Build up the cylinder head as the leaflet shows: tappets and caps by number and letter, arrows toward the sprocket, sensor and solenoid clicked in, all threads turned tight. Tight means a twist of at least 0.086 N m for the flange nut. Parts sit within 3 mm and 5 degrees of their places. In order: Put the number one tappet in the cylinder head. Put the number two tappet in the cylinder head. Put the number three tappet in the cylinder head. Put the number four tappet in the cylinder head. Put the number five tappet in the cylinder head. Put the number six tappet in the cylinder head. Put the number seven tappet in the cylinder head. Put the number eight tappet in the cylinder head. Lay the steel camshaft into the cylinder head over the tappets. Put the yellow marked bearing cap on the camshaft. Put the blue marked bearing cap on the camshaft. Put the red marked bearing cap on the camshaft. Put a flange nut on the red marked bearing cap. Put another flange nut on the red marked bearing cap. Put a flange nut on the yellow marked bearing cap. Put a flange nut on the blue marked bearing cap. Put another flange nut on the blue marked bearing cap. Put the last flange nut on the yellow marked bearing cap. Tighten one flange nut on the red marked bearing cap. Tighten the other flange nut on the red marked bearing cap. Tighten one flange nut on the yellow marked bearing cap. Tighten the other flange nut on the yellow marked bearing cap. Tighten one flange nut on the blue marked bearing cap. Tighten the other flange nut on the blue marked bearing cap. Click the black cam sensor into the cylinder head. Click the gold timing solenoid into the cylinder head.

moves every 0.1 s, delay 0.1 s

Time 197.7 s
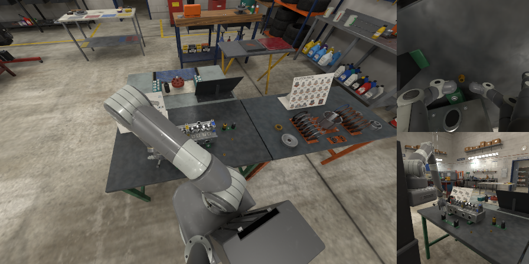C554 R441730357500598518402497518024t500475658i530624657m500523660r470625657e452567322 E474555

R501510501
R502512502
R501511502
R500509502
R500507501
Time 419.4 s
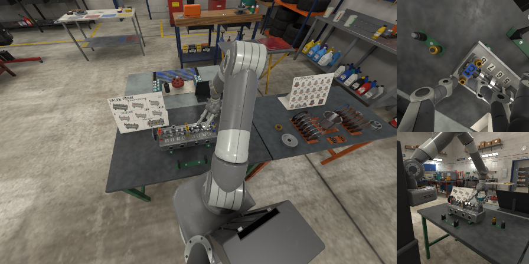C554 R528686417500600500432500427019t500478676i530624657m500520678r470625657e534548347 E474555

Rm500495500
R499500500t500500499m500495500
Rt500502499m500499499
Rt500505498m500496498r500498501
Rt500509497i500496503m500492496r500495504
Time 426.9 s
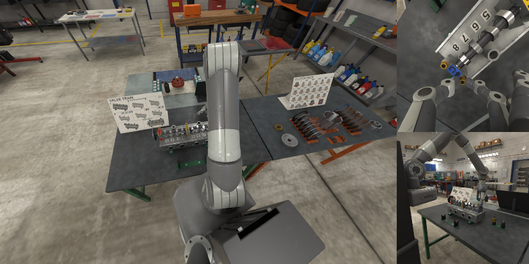C554 R528687417500600500427500568009t500482676i530610669m500514678r470611667e518548348 E474555

R501500500500557500500i500492505r500492505
R501499500500556500500i500492505r500492505
R501499500500557500500r500492504
R501500500500557500500
R501500500500556500500
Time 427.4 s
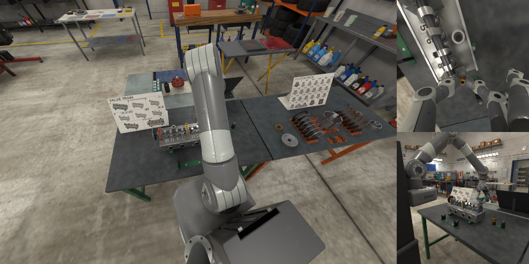C554 R528687417499600500529500596009t500482676i530599675m500514678r470599675e505551348 E474555

R501499499500556500500r500497501
R501500499500557500500e471512501
R501499499500557500500
R500499499500557500500
R500500499499557500500
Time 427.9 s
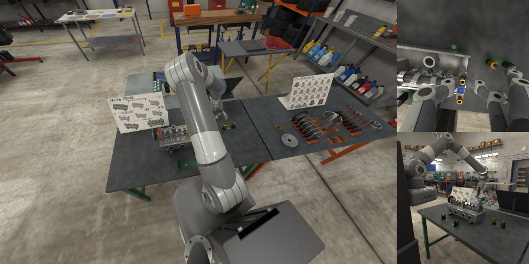C554 R529687417500600500599500517009t500482676i530599675m500514678r470595676e491557349 E474555

R500500499499556500500
R500499499500556499500
R500499498500557499500
R500500499500557500500
R500500499500553500500t500506498i500500499m500492497
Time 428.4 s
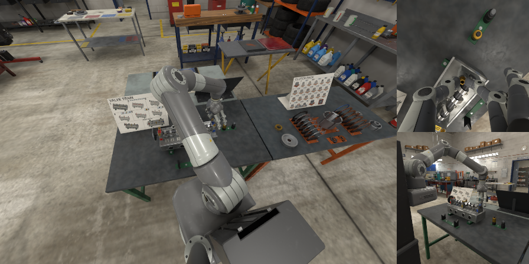C554 R528687417500600500559500420008t500482676i530599675m500514678r470595676e477568349 E474555

R500499499500534500500t500502499i500500499m500497499
R500499499500513500500t500499500i500501500m500501500
R500499499500503500500t500498500i500501500m500502500
Rt500497500m500504500
Rt500497500m500504500
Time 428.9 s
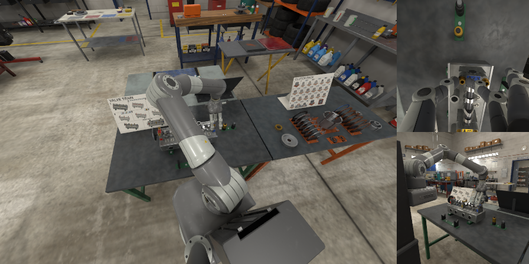C554 R528687417500600500520500402012t500480676i530600675m500516678r470595676e471574349 E474555

hold
R500500500500496500500i500507496m500502500r500508496
R500500500500475500500i500515491r500519490
R500499500500454500500i500516490m500501500r500520488
R501499501500445500500i500513491r500518488
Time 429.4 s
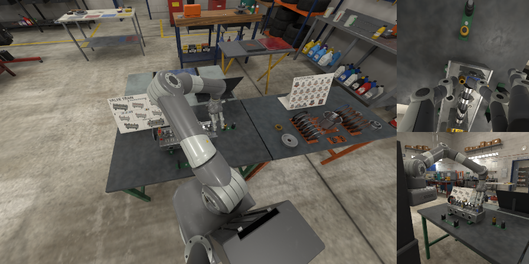C554 R528687417500600500545500411019t500478676i530609670m500519678r470607670e473572349 E474555

R501499501500443500500i500510492r500512490e522480499
R500499500500443500500i500508493r500509493
R500499500500443500500i500507494
R501499500500443500500r500503498
R500500500500444500500
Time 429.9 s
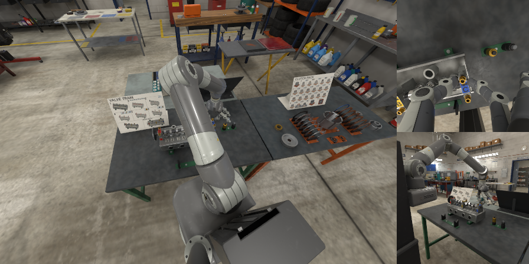C554 R529686417500600500600500501019t500477676i530623659m500520678r470624657e486560349 E474555

R499500500500444500500i500501499
R499500500500444500500
R500500500500444500500
R500500501500443500500
R500500500500443500500
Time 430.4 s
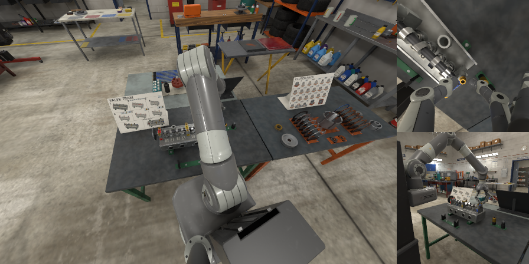C554 R528687417500600501545499589019t500477676i530625657m500520678r470624657e501552348 E474555

R500499500500444500500e521494500
R500499499499444500500
R499500500500444500500
R500500500500444500500
R500500499500444500500
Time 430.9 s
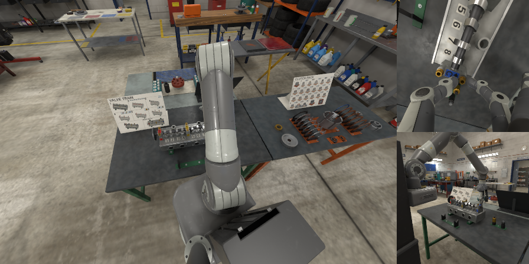C554 R528687417500600500440500580019t500477676i530625657m500520678r470624657e513548348 E474555

R500500500500444500500
R500500500500443500500t500505500m500495500
R500500500500443500500t500506500m500494500
R500500499500444500500
R500501499500444500500m500494500e517501500
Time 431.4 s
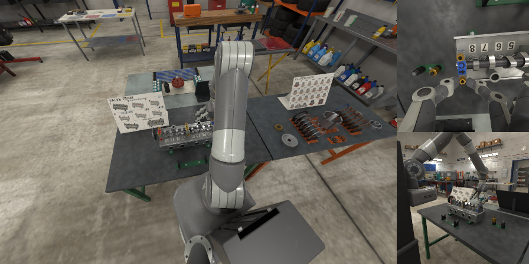C554 R528687417500600500402500482012t500481676i530625657m500516679r470624657e526547347 E474555

R500501500500448500500t500503498m500496498
R500501500500467500500t500506497i500496504m500492496r500498502
R500501500500491500500t500509496i500493506m500488494r500493506
R500500500500521500500i500493506r500490508
R499500500500546500500i500492506r500491507
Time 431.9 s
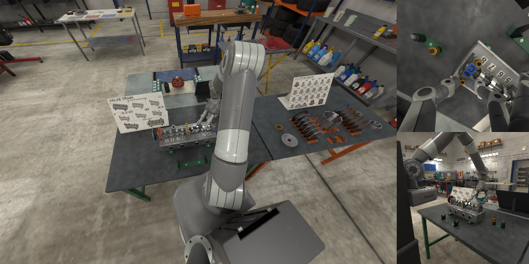C554 R528687417500600500427500432009t500482676i530620661m500514678r470620661e533548347 E474555

R499500500500556500500i500492506m500489496r500492506
R499500500500557500500i500492506r500492505
R500500501500557500500i500492505r500492505
R500500501500557500500i500492505r500492505
R500500500500557500500i500492505r500492505
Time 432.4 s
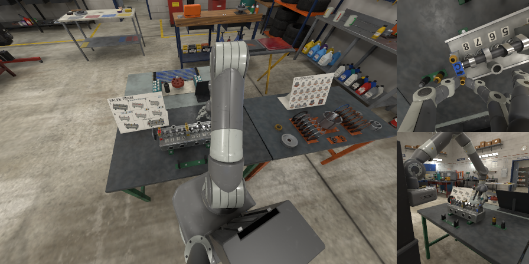C554 R528687417500600500405500532009t500482676i530609669m500514678r470607670e523548348 E474555

R500499500500557500500i500492505r500493504e475503501
R501500500500556500500
R501500500500556500500
R501500500500557500500i500499500r500498501
R501500500500557500500
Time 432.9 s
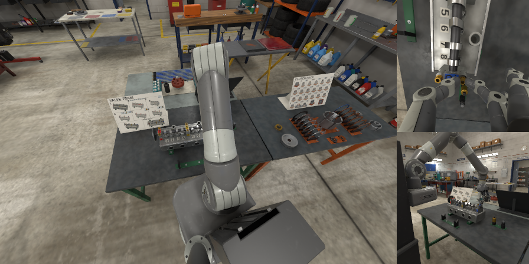C554 R528687417500600500486500599009t500482676i530600675m500514678r470600675e510550348 E474555

R501499500500556500500
R501500499500556500500i500498501r500498500
R501500499500557500500e473511500
R501500499500557500500i500497501r500498500
R500499499500556500500r500498501
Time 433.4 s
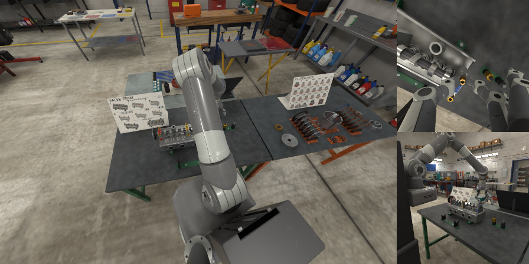C554 R528687417500600500582500557009t500482676i530598675m500514678r470597675e497554349 E474555

R501500499500556500500
R501500499500557500500i500498501
R500500499500557500500
R500500499500556500500
R500500499499556500500e473524501
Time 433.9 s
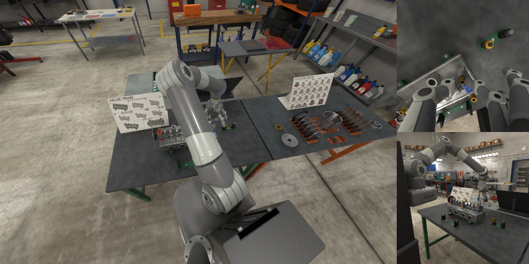C554 R528687417500600500588501452008t500482676i530595676m500514678r470595676e483562349 E474555

R500500499499557500500
R499500499500553499500t500506498m500492497
R500499499500534500500t500502499m500497499
R500500499500513500500t500499500m500501500
Rt500498500m500502500
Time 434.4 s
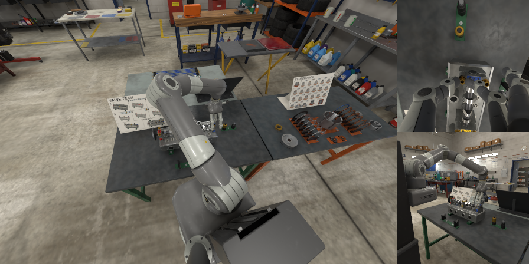C554 R528687417500600500521500402010t500482676i530595677m500514678r470595676e471574349 E474555

R500500500500500500500t500497500m500503500
Rt500497500m500503500
R500500500m500503500
R500500500500495500500t500499500i500513493m500503500r500512494
R500499500500475500500i500517491r500519489
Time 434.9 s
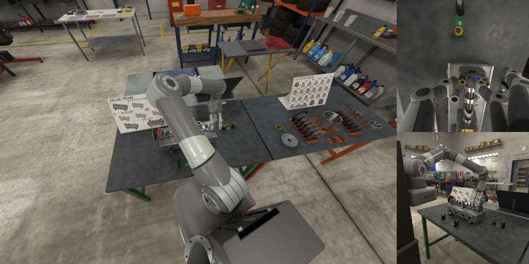C554 R528687417500600500521500402017t500478676i530595676m500518678r470595676e471575349 E474555

R501499500500453500500i500517490r500520488
R501499500500444500500i500516489r500516489
R500499500500443500500i500514490r500512491
R500499501500443500500i500511491r500508493
R500499501500443500500r500505495
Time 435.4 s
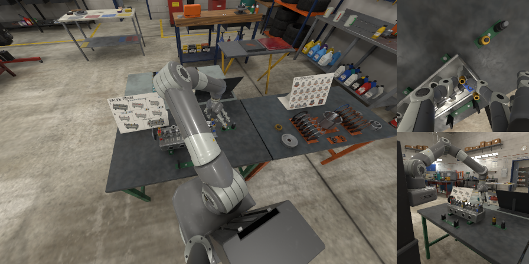C554 R528687417500600500591500458019t500478676i530621660m500520678r470620661e481564349 E474555

R500499500500443500500i500503498
R500499500500443500500i500503497
R500500500500443500500i500504496r500501499e523487499
R500500500500443500500i500502498r500501500
R499500500500443500500
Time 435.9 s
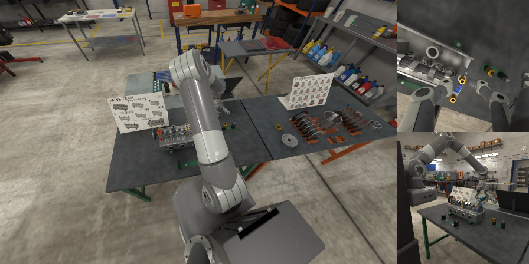C554 R528687417500600500577500563019t500478676i530624657m500520678r470624657e495555349 E474555

R500499500500443500500
R500500500500443500500
R500500500500443500500
R500500499499443500500
R500499500499443500500
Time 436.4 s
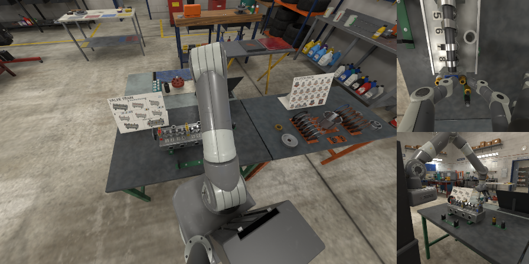C554 R528687417500600500477500597019t500478676i530625657m500520678r470625657e509550348 E474555

R499500500500443500500e519497499
R499500499500443500500
R500500499500443500500
R501500500500443500500t500505500m500495500
R501500500500443500500
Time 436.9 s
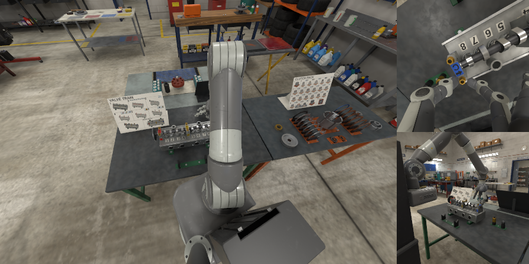C554 R528687417500600500402500522019t500478676i530625657m500520678r470625657e521547348 E474555

R500500500500444500500t500505500m500495500
R500501499500443500500t500505500m500494500
R500501499500447500500t500503499i500499501m500495498
R499501500500466500500t500505497i500494505m500491496r500497503
R499501500500491500500t500508496i500493506m500489494r500492507
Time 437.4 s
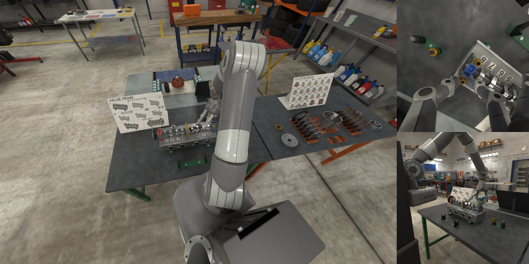C554 R528687417500600501432500427010t500482676i530624657m500515679r470625657e533548347 E474555

R499500500500522500500i500493506r500491507e489500502
R499500500500547501500t500508497i500492506m500489496r500491507
R499500501500556501500i500492506r500492506
R499500501500558500500i500492506r500492505
R500500501499558500500i500492505r500492505
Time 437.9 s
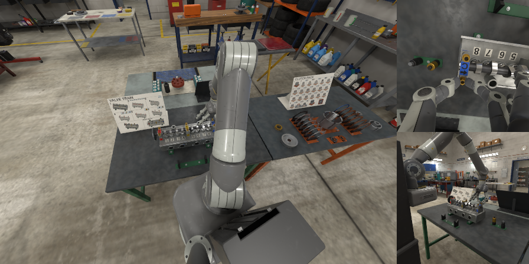C554 R528687417500600500401500483008t500483675i530613666m500514678r470613667e528548348 E474555

R500500501500557500500i500492505r500492505
R500500501500557500500i500492505r500492505e475502501
R500499500500557500500i500492505r500492504
R501500501500557500500
R501500500500557500500
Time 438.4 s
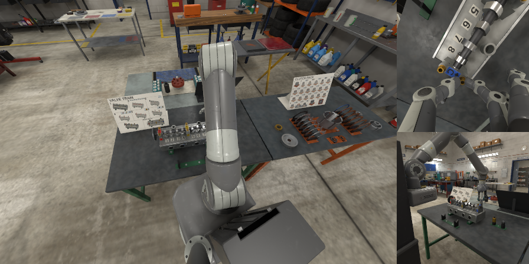C554 R528687417500600500442500581008t500482676i530601674m500514678r470600674e515548348 E474555

R501500500500558500500i500499500r500496502
R501500500500557500500
R501500500500557500500
R501500499500557500500i500498501
R501500499500557500500e472511501
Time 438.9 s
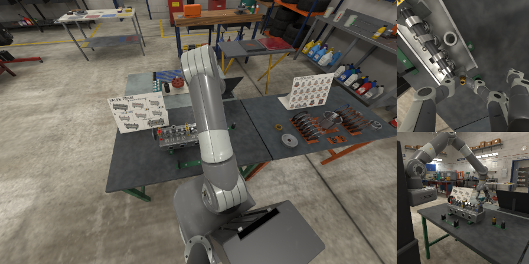C554 R528687418500600500548500588008t500483676i530599675m500514678r470595676e503552349 E474555

R501500499500557500500
R501500499500557500500
R501500499500557500500
R500500499499557500500
R500500498500557500500
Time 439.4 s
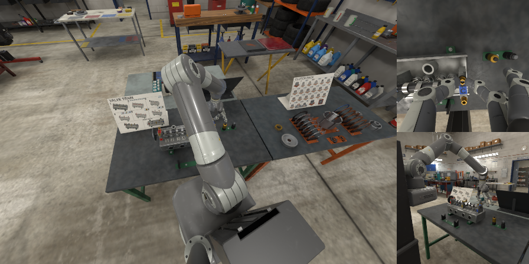C554 R528687417500600500600500496008t500483676i530597676m500514678r470595676e488559349 E474555

R500500498500557500500
R500500498500557500500
R499500499500558500500
R499500499500554500500t500506498i500499500m500492497e476526500
R499500499500534500500t500502499m500497499
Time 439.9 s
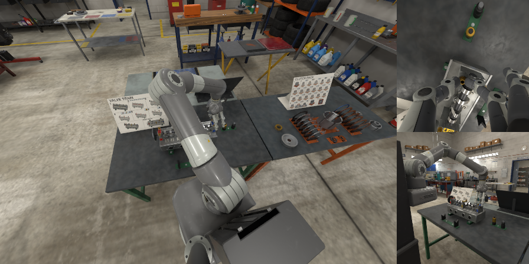C554 R528687417500600501541501409008t500482676i530597676m500514678r470595676e475570349 E474555

R500500499499513500500t500499500i500501500m500501500
Rt500498500i500501500m500502500
R500500500500500500500t500497500m500503500
Rt500497500m500504500
Rm500503500
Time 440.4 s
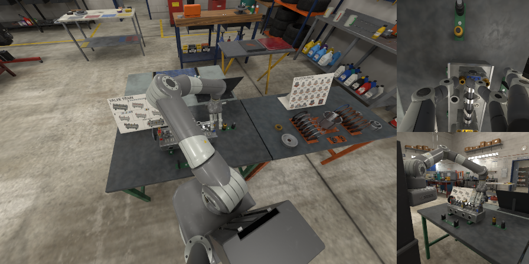C554 R528687417500600500520500402014t500480676i530597676m500516678r470595676e471575349 E474555

R500500500500496500500t500499500i500511494m500503500r500512493
R500500500500475500500i500519488r500517491
R501499500500453500500i500520487r500520487
R501498500500444500500i500516488r500516489
R501498500500443500500i500511492r500512490
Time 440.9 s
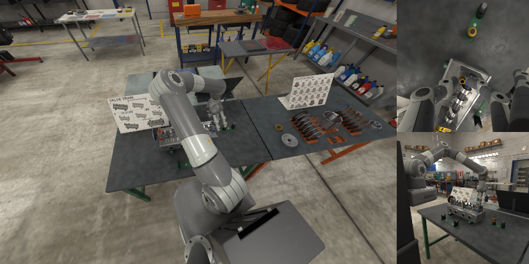C554 R528687417500600500564500423019t500478676i530615665m500520678r470613667e475570349 E474555

R500499501500443500500i500507494r500509493
R500499501500444500500r500506495
R500500500500444500500
R500500500500443500500i500503497
R500500500500443500500i500504496e523487499
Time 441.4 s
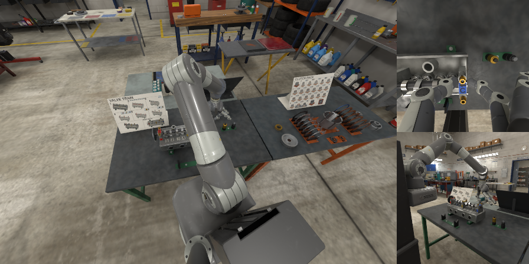C554 R528687417500600500597500523019t500478676i530621660m500520678r470624657e489558349 E474555

R500499500500444500500
R499499500500444500500i500505496
R500500500500444500500i500503497
R500500500500444500500i500503497
R500500500500443500500i500501499
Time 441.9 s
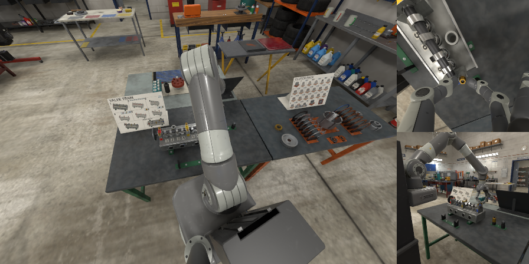C554 R528687417500600500524500597019t500478676i530624658m500520678r470624657e503552348 E474555

R500500500499443500500
R500499500499444500500
R499499500500444500500e520496499
R499500499500444500500
R500500499500444500500
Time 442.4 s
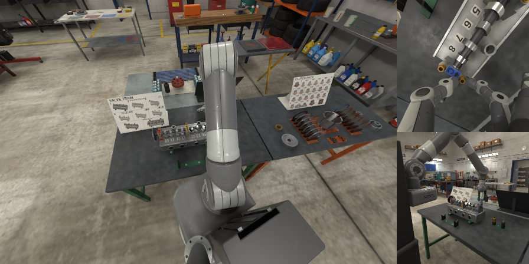C554 R528687417500600500424500565019t500478676i530625657m500520678r470624657e516548348 E474555

R501500500500444500500t500504500m500495500
R501501500500443500500t500505500
R500501499500443500500t500505500m500495500
R500500499500444500500t500505500m500494500e518501499
R500500500500448500500t500502499i500499501m500496498r500499501
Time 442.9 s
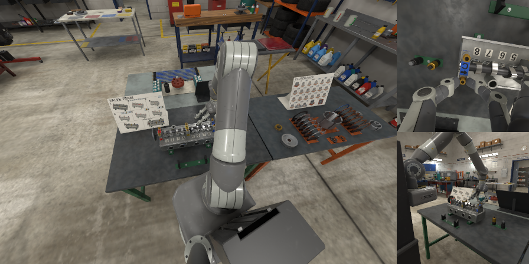C554 R528687417500600500408500461012t500481676i530625657m500516679r470624657e528548347 E474555

R499501500500466500500t500505497i500495504m500492496r500495504
R499501500500491500500t500507496i500493506m500488494r500493506
R500500500500522500500i500493506m500489496r500492506
R499500500500546501500i500492506r500492506
R499500500500556501500t500507498i500492506r500492506
